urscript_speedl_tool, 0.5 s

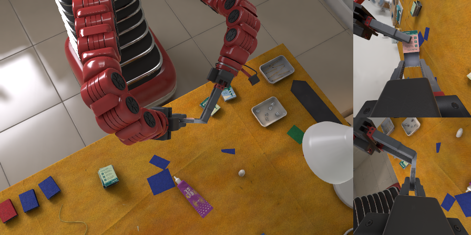R 30 983 400, 46 80 39, -3 46 -89, 12. L 94 989 413, -41 40 -82, -2 89 45, 38. Camera 1114, 1 92 38, 100 -2 0

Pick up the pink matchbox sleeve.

speedl(in_tool([0.000, 0.000, 0.000, 0.00, 0.00, 0.00]), a=5) # right
rq_move(227) # right
speedl(in_tool([0.017, 0.000, 0.008, -0.01, 0.13, -0.01]), a=5) # left
rq_move(143) # left
